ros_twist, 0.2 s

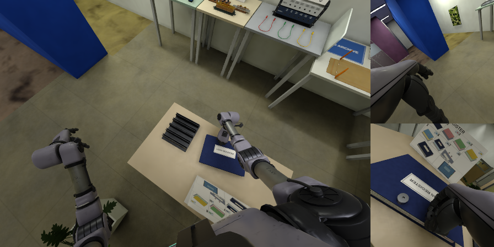R 317 -367 828, 0 -1 -100, -76 66 -1, 19, tips 14 28 124, 22 61 125, 5 62 126, -11 40 65, -27 38 59. L 575 431 1111, 14 -6 -99, -92 -39 -11, 96, tips 15 12 123, 26 -105 124, 5 -106 125, -16 -106 122, -40 -102 103. Base. Camera 212 -21 1766, 34 -14 -93, -37 -93 0

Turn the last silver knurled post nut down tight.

right_twist: {linear: {x: 0.000, y: 0.000, z: 0.000}, angular: {x: 0.01, y: -0.01, z: -1.84}}
right_gripper: {position: 0.002}
right_thumb: {thumb_x: 0.003, thumb_y: 0.036, thumb_z: -0.012}
right_index: {index_x: -0.003, index_y: -0.019, index_z: -0.006}
right_middle: {middle_x: 0.000, middle_y: -0.022, middle_z: -0.008}
right_ring: {ring_x: 0.000, ring_y: 0.000, ring_z: -0.005}
right_little: {little_x: 0.000, little_y: 0.000, little_z: -0.005}
left_twist: {linear: {x: 0.000, y: 0.000, z: 0.000}, angular: {x: 0.00, y: 0.00, z: 0.00}}
left_gripper: {position: 0.096}
left_thumb: {thumb_x: 0.000, thumb_y: 0.000, thumb_z: 0.000}
left_index: {index_x: 0.000, index_y: 0.000, index_z: 0.000}
left_middle: {middle_x: 0.000, middle_y: 0.000, middle_z: 0.000}
left_ring: {ring_x: 0.000, ring_y: 0.000, ring_z: 0.000}
left_little: {little_x: 0.000, little_y: 0.000, little_z: 0.000}
cmd_vel: {linear: {x: 0.000, y: 0.000}, angular: {z: 0.00}}
